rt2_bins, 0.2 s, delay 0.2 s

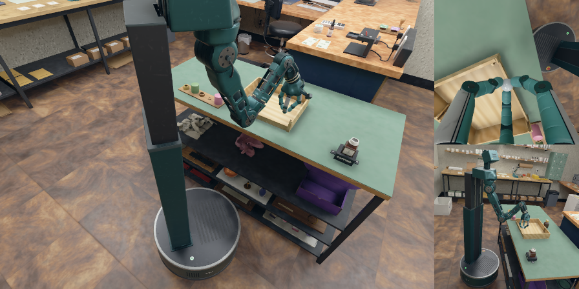R 469 90 132, 0 0 -100, -97 26 1, 18, tips 0 -16 152, 15 9 152, -16 9 152. Base. Camera -137 -664 764, 24 67 -70, 95 -30 4

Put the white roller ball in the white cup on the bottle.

0 157 91 130 128 127 109 249 128 128 128 128 128 128 129 129 128 128 128 128
